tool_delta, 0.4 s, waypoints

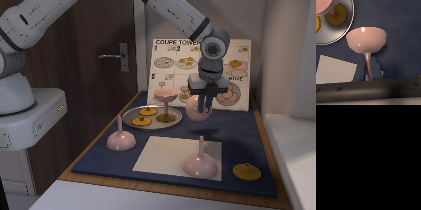R 140 312 789, -4 95 32, 99 1 12, 11. Camera 422, -1 35 94, 100 2 0

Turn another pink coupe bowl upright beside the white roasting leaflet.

R515508537501550497497
